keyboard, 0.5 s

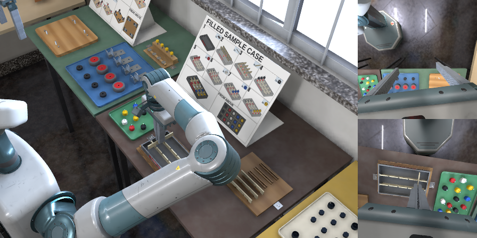R -70 1034 856, 0 100 0, -59 0 80, 2. L -606 817 1199, 0 100 0, -70 0 71, 128. Base. Camera 1093, 0 74 68, 100 1 0

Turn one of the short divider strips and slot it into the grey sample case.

R> a1 f9 s2 i2 l3 x2
